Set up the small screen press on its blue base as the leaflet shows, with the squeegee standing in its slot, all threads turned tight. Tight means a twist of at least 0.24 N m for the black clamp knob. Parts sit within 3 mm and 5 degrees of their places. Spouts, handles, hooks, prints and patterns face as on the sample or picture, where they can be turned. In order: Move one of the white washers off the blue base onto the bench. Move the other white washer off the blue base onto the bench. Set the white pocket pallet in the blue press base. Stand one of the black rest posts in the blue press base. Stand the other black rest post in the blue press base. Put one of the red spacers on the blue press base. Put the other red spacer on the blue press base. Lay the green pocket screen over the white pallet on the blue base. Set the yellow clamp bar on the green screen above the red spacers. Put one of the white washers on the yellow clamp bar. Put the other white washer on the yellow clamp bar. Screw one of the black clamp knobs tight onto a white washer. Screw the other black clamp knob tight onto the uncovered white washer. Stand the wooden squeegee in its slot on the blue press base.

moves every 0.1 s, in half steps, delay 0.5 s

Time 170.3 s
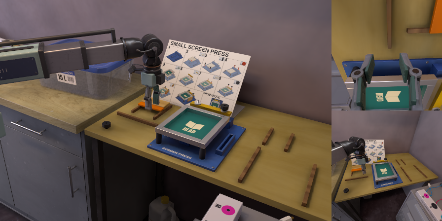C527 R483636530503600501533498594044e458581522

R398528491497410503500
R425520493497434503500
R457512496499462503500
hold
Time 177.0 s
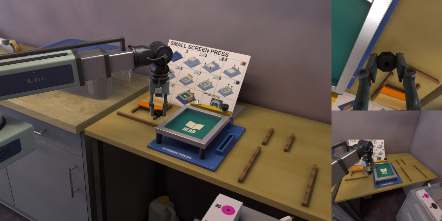C527 R499637524500600500403500478031e479582515

R598486573502372499500
R589488567499384498500
R570490553499408498500
R551492537499434498500
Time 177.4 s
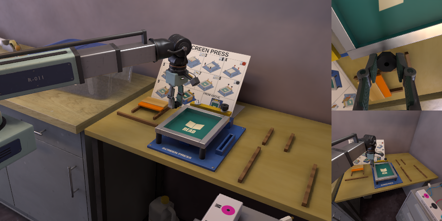C527 R516634536499600501442500419031e496579526

R528496521502462499500
R513498510
hold
R501500502500498500500
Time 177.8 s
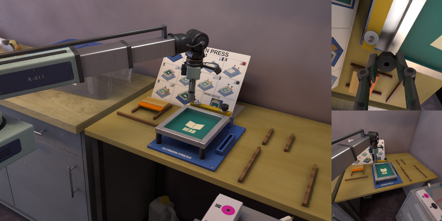C527 R531632547499600500506500400031e510577537

R500500500
hold
hold
hold
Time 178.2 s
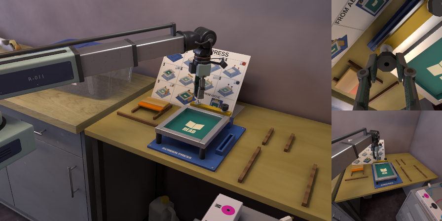C527 R536631551499600501527501404031e514577539

hold
R498500501
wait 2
R498506501
R500512500
R501520502
R501524502
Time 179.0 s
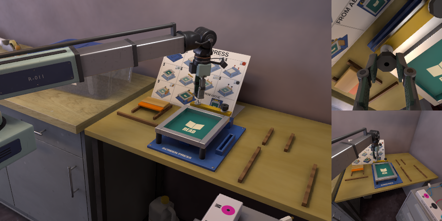C527 R536631551499600501528501404031e514577539

R500524500
R498522501
hold
hold
